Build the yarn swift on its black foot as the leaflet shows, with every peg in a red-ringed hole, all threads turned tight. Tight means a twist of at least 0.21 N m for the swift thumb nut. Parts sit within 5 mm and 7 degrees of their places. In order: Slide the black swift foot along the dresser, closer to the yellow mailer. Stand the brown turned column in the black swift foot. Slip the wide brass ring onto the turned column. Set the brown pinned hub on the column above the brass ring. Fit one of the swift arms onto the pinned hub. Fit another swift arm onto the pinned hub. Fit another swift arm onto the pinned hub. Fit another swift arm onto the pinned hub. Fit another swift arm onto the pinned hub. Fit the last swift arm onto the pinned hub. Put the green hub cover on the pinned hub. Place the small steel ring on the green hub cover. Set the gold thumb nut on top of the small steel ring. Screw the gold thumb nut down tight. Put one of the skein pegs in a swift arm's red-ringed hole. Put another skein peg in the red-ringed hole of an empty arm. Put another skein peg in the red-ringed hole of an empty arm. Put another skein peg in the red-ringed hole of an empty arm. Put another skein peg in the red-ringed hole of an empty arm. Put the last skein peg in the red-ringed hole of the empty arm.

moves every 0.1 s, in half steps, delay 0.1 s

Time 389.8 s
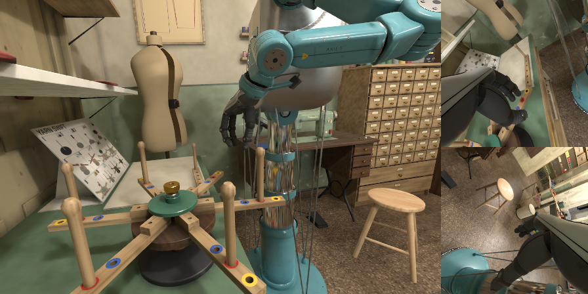C513 R559563526497596472600504504096t515488623i521606624m504606625e575476577 L509529381496600500563502422029t515475624i524431625m506431625e596474359

L431478582502506500500e416552497
L431488584502506500500e410554507
L431496586500506500500e405554519
L431508586500506500500e405554533
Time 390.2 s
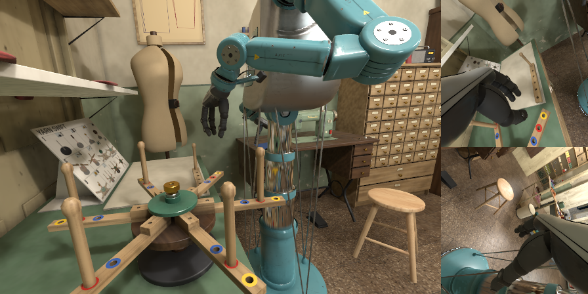C513 R559563526497596472600504504096t515488623i521606624m504606625e576476577 L492525401498600500559501419029t515475624i524431625m506431625e572487359

L433518586502508500500e409550545
L439524588502508500500e416544555
L443528590500508500500e424536562
L449530594500508500500
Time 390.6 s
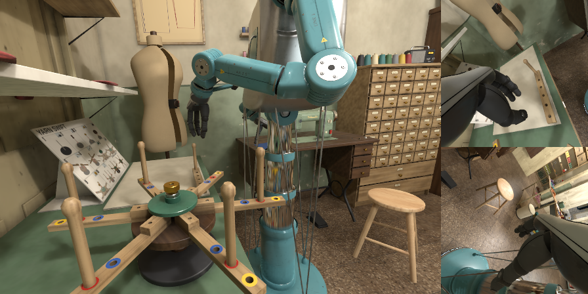C513 R559563526497596472600504504096t515488623i521606624m504606625e575476577 L480529418498600500555501417029t515475624i524431625m506431625e558495367

L457530597500506500500
L465528599500506500500
L471528603500506500500
L479526605500506500500e454508563
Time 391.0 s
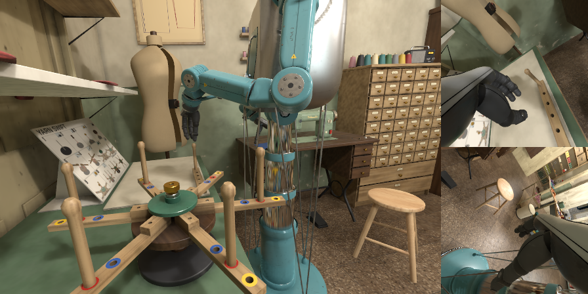C513 R559564526497596472600504504096t515488623i521606624m504606625e575476577 L472536438499600500551500414029t515475624i524431625m506431625e545500381

L485524605500508500500e449498542
L491522596e447492526
L497520582502504500500e453490520
L500514558502504500500e466492513
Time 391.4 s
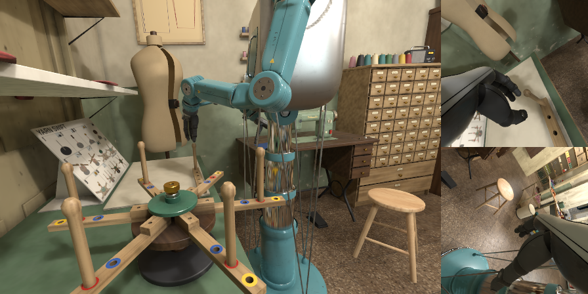C513 R559564526497596472600504504096t515488623i521606624m504606625e575476577 L469541460500600499547499412029t515475624i524431625m506431625e534500392

L501508534e478494507
L503504516e488496498
Le490496492
L500500500
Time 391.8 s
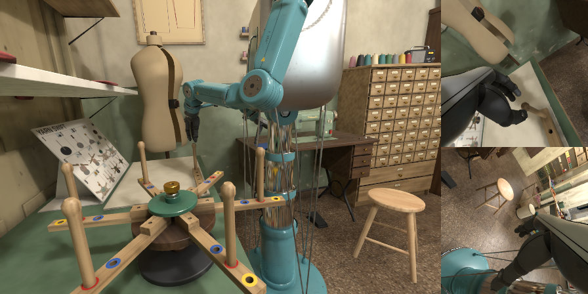C513 R559564526497596472600504504096t515488623i521606624m504606625e575476577 L469543466500600499546500411029t515475624i524431625m506431625e528499393

hold
hold
L500512500
L500528500
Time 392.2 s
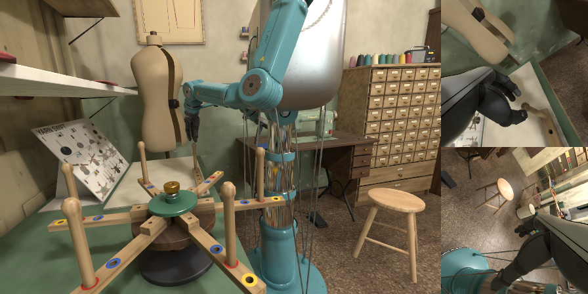C513 R559563526497596472600504504096t515488623i521606624m504606625e576476577 L469543466500600500546500411029t515475624i524431625m506431625e527499393

L500550500
L500570500t500498500i500501500m500502500
L502578500t500496500i500503500m500504500
L502574500m500504500
